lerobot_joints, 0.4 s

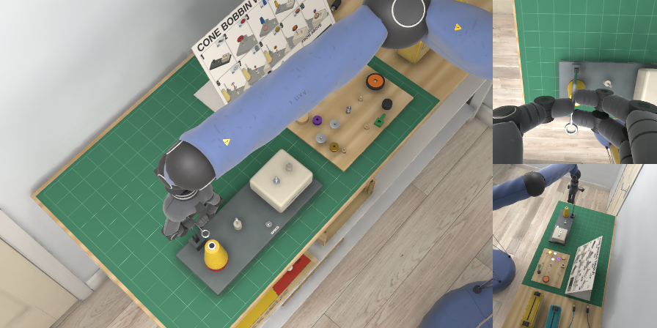R joints 110 0 -118 64 -71 30 -88, 925 106 1073, 2 2 -100, -47 -88 -3, 0, tips 0 -13 159, 15 8 160, -15 7 161. Torso joints 723. Base. Camera 603 506 2366, 18 -39 -90, -95 -30 -6
{"j1.pos": 110.5, "j2.pos": 0.2, "j3.pos": -118.1, "j4.pos": 64.4, "j5.pos": -71.4, "j6.pos": 29.5, "j7.pos": -87.5, "grip.pos": 0, "thumb_x.pos": 0.0, "thumb_y.pos": -12.6, "thumb_z.pos": 159.0, "index_x.pos": 15.2, "index_y.pos": 7.9, "index_z.pos": 160.3, "middle_x.pos": -15.2, "middle_y.pos": 7.0, "middle_z.pos": 160.5, "t1.pos": 722.7, "forward.pos": 0.0, "left.pos": 0.0, "turn_left.pos": 0.0}

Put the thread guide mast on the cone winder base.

{"j1.pos": 110.3, "j2.pos": 0.2, "j3.pos": -118.2, "j4.pos": 64.3, "j5.pos": -71.2, "j6.pos": 29.4, "j7.pos": -87.6, "grip.pos": 0, "thumb_x.pos": 0.0, "thumb_y.pos": -9.1, "thumb_z.pos": 156.9, "index_x.pos": 15.2, "index_y.pos": 4.9, "index_z.pos": 159.2, "middle_x.pos": -15.2, "middle_y.pos": 3.5, "middle_z.pos": 159.0, "t1.pos": 722.6, "forward.pos": 0.0, "left.pos": 0.0, "turn_left.pos": 0.0}
